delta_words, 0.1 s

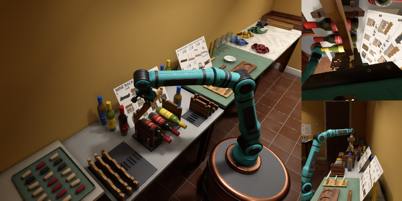R -1 820 970, 17 94 29, -85 -1 52, 14. Base. Camera 1085, 1 64 77, 100 -1 0

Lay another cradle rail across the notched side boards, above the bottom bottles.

R right 21 down 42 away 49 cw 11 tipright 1 close 14 B500500500
